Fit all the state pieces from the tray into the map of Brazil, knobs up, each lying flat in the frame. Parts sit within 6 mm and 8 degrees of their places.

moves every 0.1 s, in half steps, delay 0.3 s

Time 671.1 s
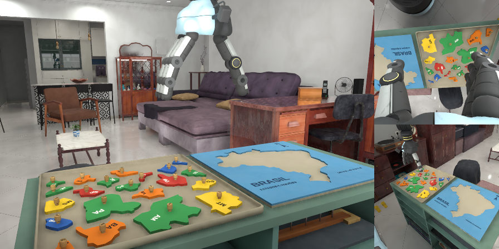C511 R509511410500600500405500470152t500408676i530590678m500590678r470590678e587365370

hold
B502500504
B505500515
B511500530
R497500497 B516501544
B520501555
B522501562
B524501566
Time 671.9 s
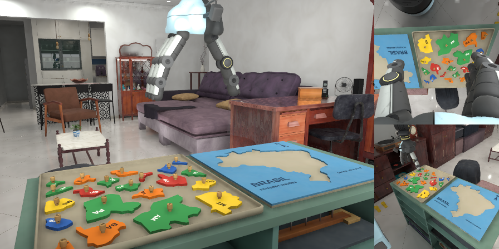C511 R499511404500600500407500463152t500408676i530590678m500590678r470590678e580365371

R500500500 B525502568
B524502565
B521501557
B517501546
B512501535
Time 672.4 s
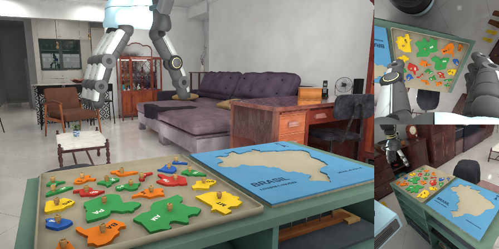C511 R476511383500600500418500443152t500408676i530590678m500590678r470590678e564365369

B507500521
R501498503
R503498505
hold
hold
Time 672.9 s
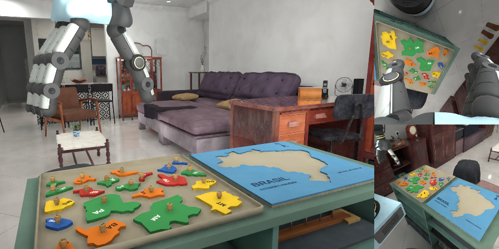C511 R464511368500600500426500433152t500408676i530590678m500590678r470590678e551365365

hold
Ri500504498r500504498
Ri500515493r500515493
Ri500524487r500524487
Ri500528483r500528483
Ri500521485r500521485
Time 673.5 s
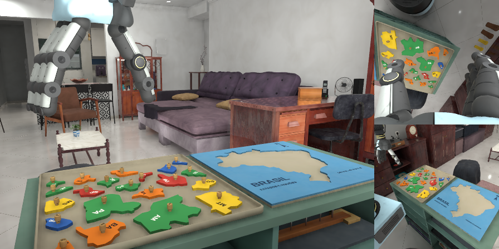C511 R464511369500600500426500433152t500408676i530592677m500590678r470592677e551365366

hold
hold
Ri500502498r500502498
Rt500501500m500499500
R501502509500506500500t500504500m500496500
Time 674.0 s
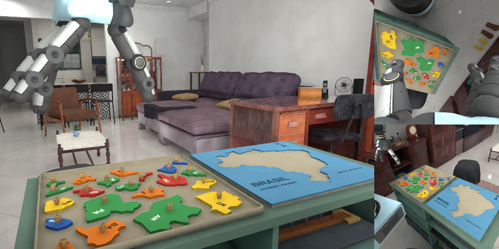C511 R464511369500600500426500433152t500407676i530624658m500590678r470624658e551365366

R504506520500514500500t500508500m500492500
R507514538500524500500t500510500m500490500
R511520552499532502500t500511500m500490500
R513526565499536502500t500509499m500490499
R517528574499536502500t500507499m500490499
R515530578500534500500t500506499m500490499
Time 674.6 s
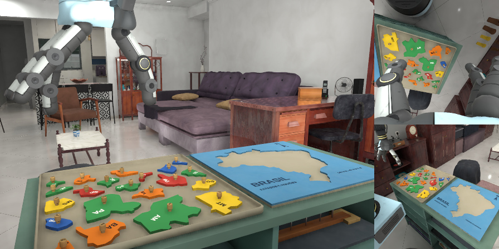C511 R465513375500600500418500443140t500417676i530625657m500580679r470625657e551366367

R515530580500534500500t500506500m500490500
R515530578499536502500t500507500m500489500
R518532577501536503500t500508500m500488500
R517532579502534501500t500509500m500488500
R514530576500534500500t500509500m500488500
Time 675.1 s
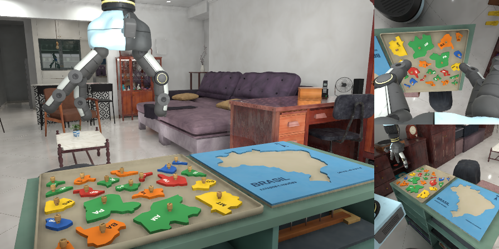C511 R469520393499600499405499470116t500426676i530625657m500566678r470625657e549369373

R514530578499536502500t500509500m500489500
R517530579501536503500t500509500m500488500
R516530576501534503500t500509500m500488500
R515530578502534501500t500509500m500488500
R515530578502536501500t500509500m500489500
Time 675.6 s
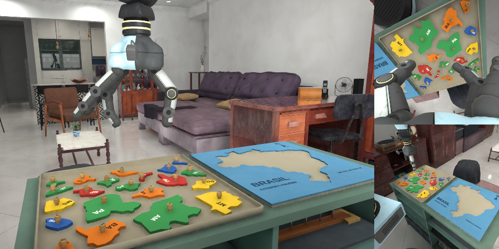C511 R473529414498600499400498504088t500437676i530625657m500549678r470625657e547374382

R514530578501536503500t500510500m500489500
R516530576501534503500t500511500m500489500
R515530578502534501500t500512500m500489500
R515530578502536501500t500512500m500496500
R514532576502536501500t500512500m500496500
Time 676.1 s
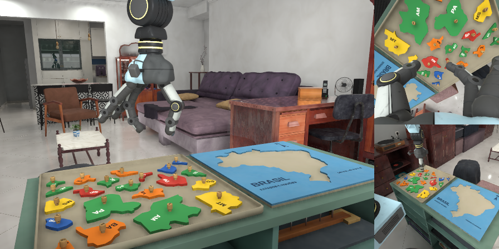C511 R478538437497600501408497539055t500451676i530625657m500530678r470625657e543383393

R515530578502534501500t500512500
R515530578502534501500t500513499
R515528572503534503500t500502499m500498499
R514524563503534503500t500503499i500497503m500492498r500497503
R508516547502528501500t500502500i500501500m500500501r500501500
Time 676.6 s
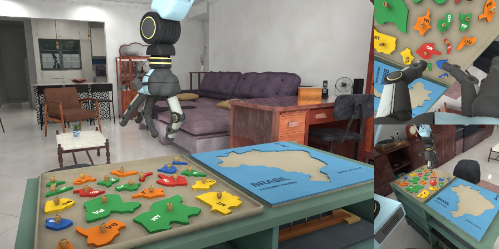C511 R481546456497600502424497565033t500466676i530625657m500522678r470625657e540391400

R504512533502522501500t500504500
R502506515502512501500i500501499m500504501r500501499
R503500505t500501500m500501500
Rt500503499i500499501m500494497r500499501
Rt500500501i500501499m500501500r500501499
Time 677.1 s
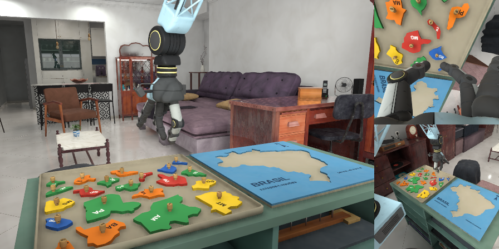C511 R484552471497600504446495584023t500474675i530625657m500520678r470625657e537399406

Rm500501500
R500508500t500502499i500501499m500497499r500501499e498508499
R500522500t500507498i500497503m500490497r500497503e498524499
R500538500t500508497i500493506m500488496r500492506e500538500
R500542500t500500501i500499501m500505502r500499501e500542500
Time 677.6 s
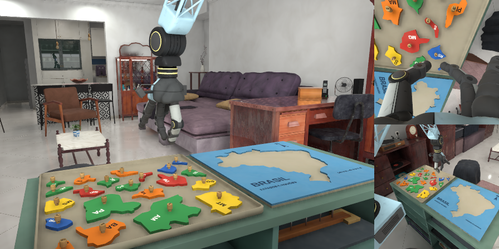C511 R484552471497600505446495584022t500475676i530623659m500520677r470623659e537398406

R500536500i500505496r500505495e500538500
R500520500i500505495e501524498
Ri500504496
Ri500504496r500505496
Ri500503497r500505496
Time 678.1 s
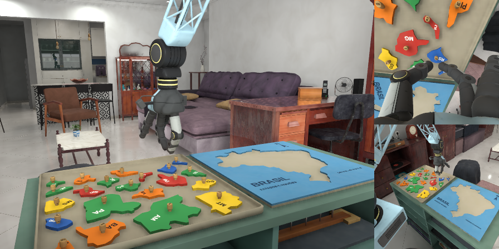C511 R484560471497600505446495584015t500479675i530620661m500517677r470621660e537407406

hold
Rr500503497
R500510500i500503497
R501530503i500503497
R503544505i500503497
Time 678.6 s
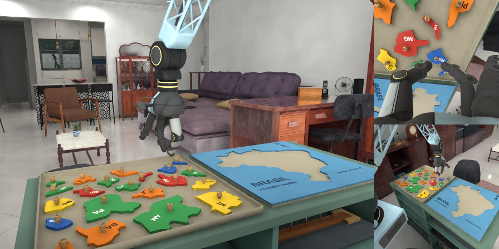C511 R484561471497600505446494584020t500477676i530619662m500520678r470623658e537408405

R504546508498500499500i500503497
R503538505
R501530503i500505496
R500518500i500506495
hold
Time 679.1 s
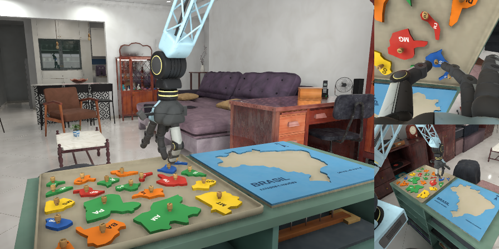C511 R485569472498600504446495584020t500477676i530616664m500521678r470625657e535413409

Ri500505496
Ri500505496
Ri500505496
Rt500503500i500503497m500497500
Rt500505500m500495500
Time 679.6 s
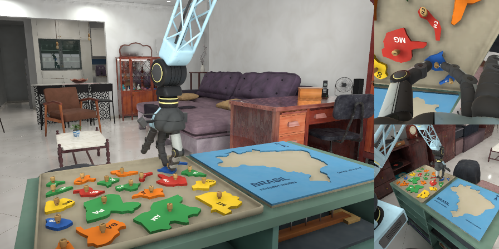C511 R485573472498600504446495584020t500477676i530620661m500521678r470625657e534416410

Rm500495500
Rt500505500m500495500
Rt500502500m500499500
Rt500503499i500499501m500494498r500498501
Rt500507497i500493506m500488495r500493506
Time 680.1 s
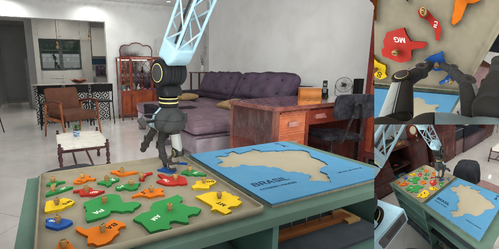C511 R485573472498600504446495584012t500481676i530624657m500516678r470625657e534416410

Rt500511495m500482492r500493506
R502492501i500492506m500484493r500492506
R502476501t500511496i500492506r500492506
R504462501500496500500i500492506r500492506
R511456499500490500500i500492505r500492505
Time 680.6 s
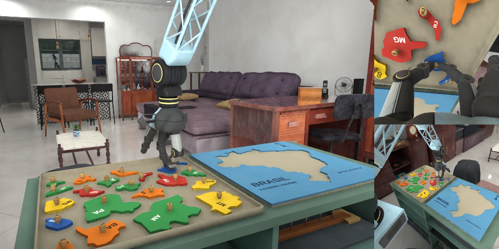C511 R485573472498600504446495584006t500483675i530619662m500513677r470619662e534416410

R527460494500480500500t500510496i500492505r500492505
R550472488500470500500i500492505r500492505
R569482486500466500500i500492505r500492505
R581492488498464499500i500492505r500492504
R584498484498464499500
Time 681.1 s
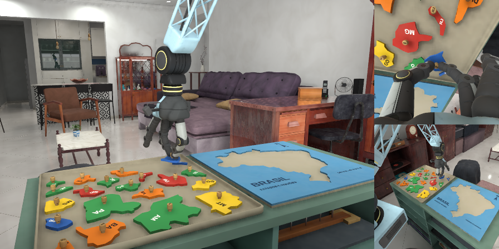C511 R489564472497600504437495578006t500484675i530607670m500513677r470607670e539409408

R584500484498464499500r500495502
R587500483500464500500
R587500483500464500500
R585500483498464499500
R584500484498464499500
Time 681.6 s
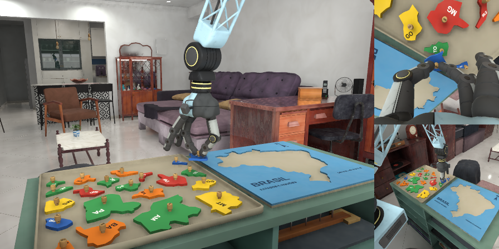C511 R511562468496600503415495552006t500484675i530598675m500513677r470597675e555400412

R586500485498464499500
R587500483499464497500
R587500483501464498500
R584500484500464500500
R586500485498464499500
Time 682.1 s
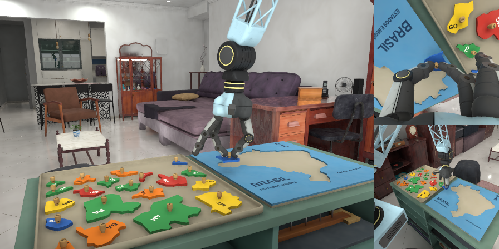C511 R534562463495600501402495520006t500484675i530598676m500513677r470596676e573394416

R586500485498464499500
R585500483500464500500
R585500483500464500500
R584500484500464500500
R584500484499464497500
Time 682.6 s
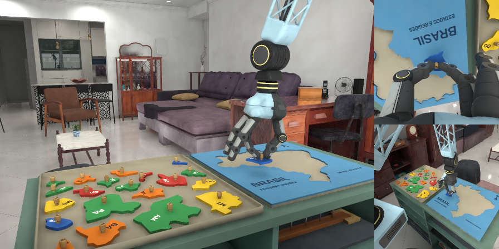C511 R557562459495600499401495486006t500484675i530598676m500513677r470596676e592390417

R587502483499464497500
R585506483500464500500
R580510485500466500500
R571512487500466500500
R555514490500470500500
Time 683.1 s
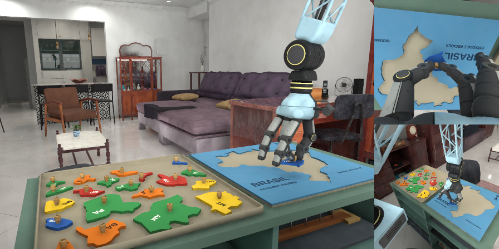C511 R580563454496600498412496453006t500484675i530598676m500513677r470596676e610388417

R540512492498476499500
R522508496499484497500
hold
R500500500
R500500500500500500500
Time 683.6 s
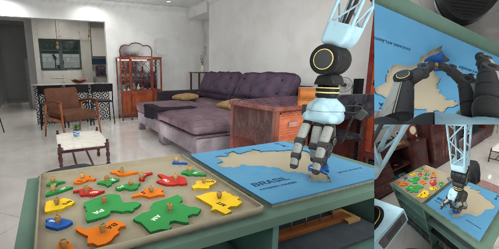C511 R596566451497600497429495430006t500484675i530598676m500513677r470596676e625390417

hold
hold
R499514496502500501500
R499530491
R500532494
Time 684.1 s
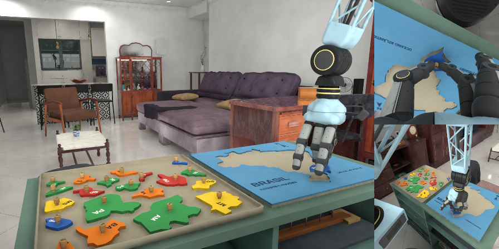C511 R596566451497600497429495430006t500484675i530598676m500513677r470596676e625390417

R501524498
R501514498
R501508496501502498500
R501504498
hold
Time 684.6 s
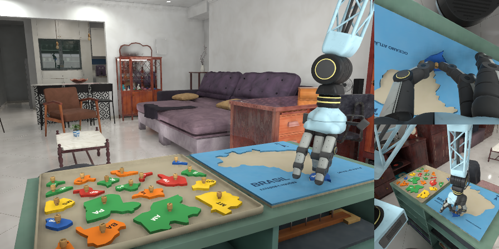C511 R596572450497600497429496429006t500484675i530598676m500513677r470596676e622393421

hold
Rt500508497i500501499m500488496r500499501
Rt500503499i500500499m500496499r500499500
Rt500499500i500500501m500501500r500500499
Ri500500501r500501500
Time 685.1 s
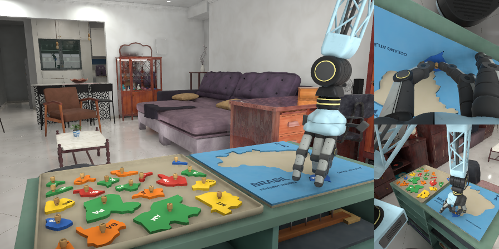C511 R596573450497600498429496430006t500484675i530598676m500513677r470596676e620394422

Rt500499500r500501500
Rt500499500i500498500m500500499
Rt500497500i500498500m500503500
Rt500495500i500498500m500504500
Rt500495500i500505497
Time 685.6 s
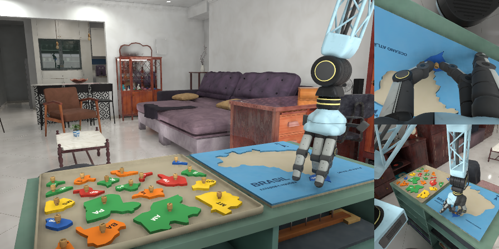C511 R596573450497600498429496430010t500482675i530596677m500515678r470596676e620394422

Rt500495500
R500498500
R500486500
R498470499t500501500i500519489r500509495
R490462499t500501500i500525485m500501500r500517491
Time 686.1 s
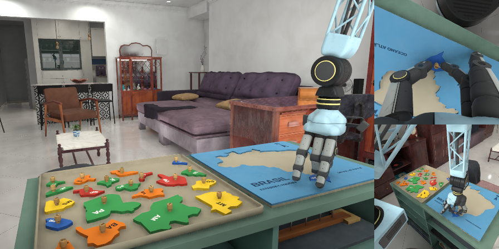C511 R596573450497600498429496430019t500477675i530591680m500519678r470596676e620394422

R477464499500502500500i500530480r500520488
R449474501499504502500i500520486r500517488
R420484502499506502500i500510492m500501500r500512491
R399494502500506500500i500505496r500509493
R389498501500504500500i500504496
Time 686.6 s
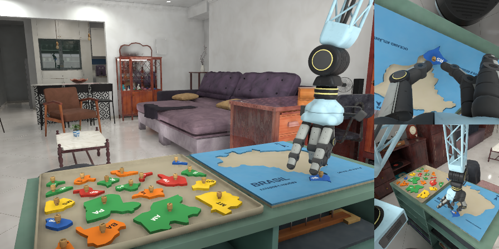C511 R592565450497600498428496431020t500477675i530615665m500520678r470613666e621389417

R387500500500504500500i500503497r500502498
R387500500500506500500i500503497
R384500502499506502500i500503497
R384498502499506502500r500503497
R389500501
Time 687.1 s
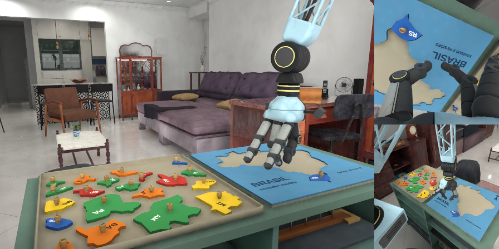C511 R562564450497600498424496435020t500477675i530621660m500521678r470623659e600390418

R387500500500504500500
R386500502500506500500i500503497
R386500502501506503500
R387500500501506503500
R387498500i500503497
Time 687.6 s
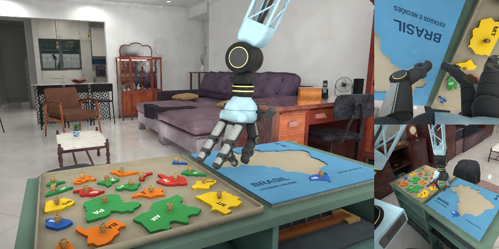C511 R534564451497600497421496439020t500477675i530620661m500521678r470622659e585394419

R387500500499504502500i500503497
R388500503499506502500i500506494
R386500502499506502500
R384500502502504501500
R386500502502504501500
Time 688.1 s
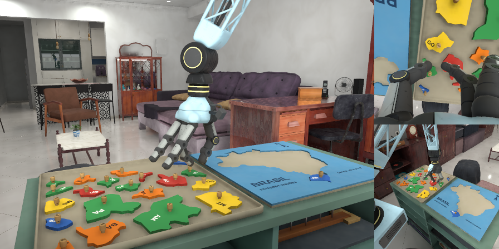C511 R503564451496600497418495443020t500477675i530617663m500521678r470622659e567400419

R387500500499506502500
R389498501499506502500
R389500501501506503500
R387500500501504503500
R386500502502504501500
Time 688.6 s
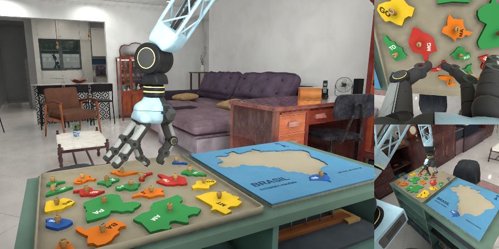C511 R469564452496600497415495448020t500477675i530619662m500521678r470622659e547413418

R386504502502506501500
R387508500499506502500
R399512502499506502500
R415514503501504503500
R437514499501504503500
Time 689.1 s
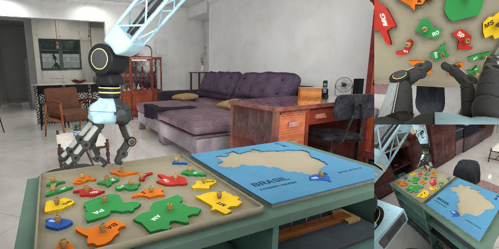C511 R442564452496600497413495451020t500477675i530619662m500521678r470622659e532426416

R460510500
R481506500
hold
hold
hold
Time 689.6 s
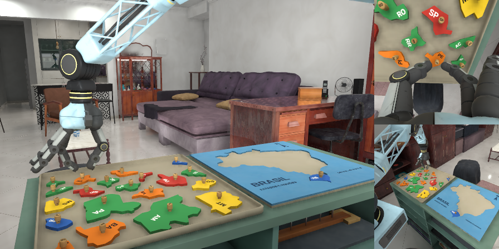C511 R424568452496600497411495455020t500477675i530619662m500521678r470622659e520442413

R501510503502500501500
R499520502
R500524500
R500522500
R500512500
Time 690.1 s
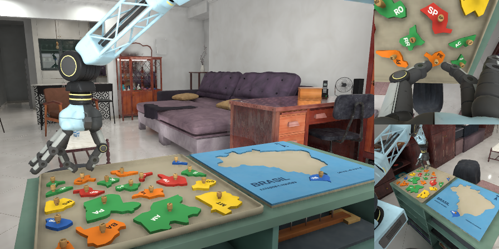C511 R424570452495600498411495454020t500477675i530619662m500521678r470622659e519443412

hold
hold
hold
Rm500499500r500502498
Rt500504500m500496500
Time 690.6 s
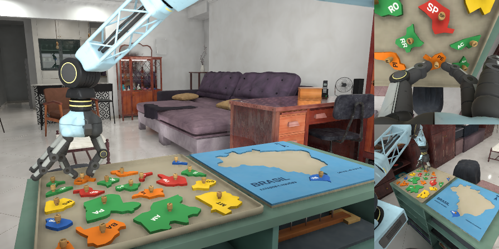C511 R424573452495600498411495454020t500477675i530619662m500521678r470622659e518445413

hold
Rm500496500r500503497
Rt500504500m500496500
Rm500496500
Rt500503500m500496500
Rt500499500m500499499
Rt500503499i500504496m500493497r500502498
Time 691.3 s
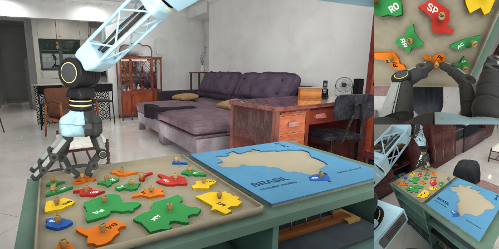C511 R424573452495600498411495454011t500481675i530619662m500516678r470621660e518445413

Rt500508497i500501500m500487494r500498501
R500498500t500511496i500496503m500484493r500495504
R500484500i500494505r500493505
R502470501500502500500i500492506r500495504
R510458503500508500500i500492505r500497502
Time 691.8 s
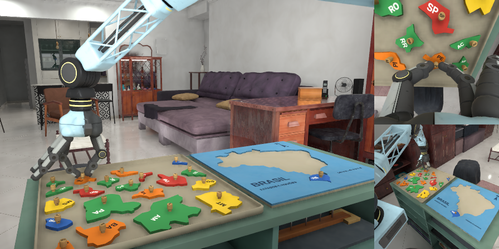C511 R423573452495600498411495454007t500482675i530618663m500513677r470619662e518445413

R521458507500516500500i500494504
R543466516500526500500i500494503m500485494r500500499
R568480523498534499500t500510496i500493504r500501499
R585492531498536499500
R591498530500536500500i500493503
